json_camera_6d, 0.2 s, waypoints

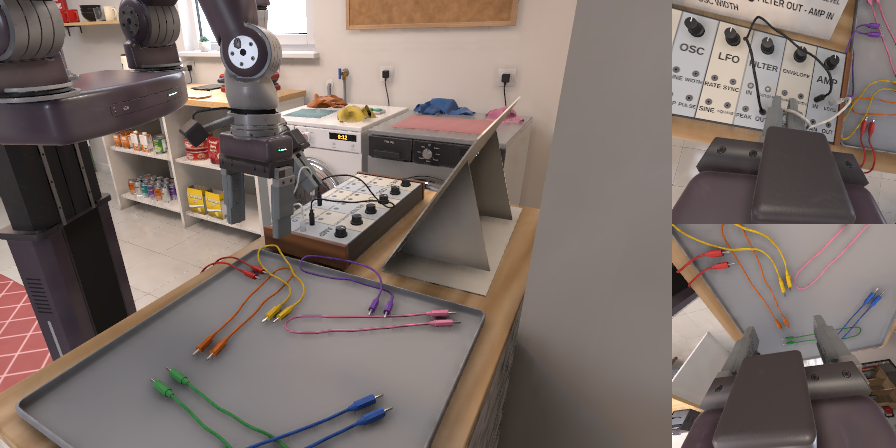R -111 -5 624, -3 94 34, 82 22 -54, 80. L -50 -86 944, 60 80 2, -48 38 -79, 10. Base. Camera 1286, -3 -91 -42
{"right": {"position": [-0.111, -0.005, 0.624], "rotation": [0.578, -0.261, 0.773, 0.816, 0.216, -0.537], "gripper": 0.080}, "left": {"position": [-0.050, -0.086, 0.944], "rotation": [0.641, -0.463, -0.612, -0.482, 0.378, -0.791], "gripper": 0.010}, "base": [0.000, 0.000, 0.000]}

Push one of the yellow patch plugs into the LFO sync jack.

{"right": {"position": [-0.111, 0.014, 0.632], "rotation": [0.578, -0.260, 0.773, 0.816, 0.210, -0.539], "gripper": 0.040}, "left": {"position": [-0.050, -0.073, 0.950], "rotation": [0.642, -0.454, -0.618, -0.490, 0.377, -0.786], "gripper": 0.000}, "base": [0.000, 0.000, 0.000]}
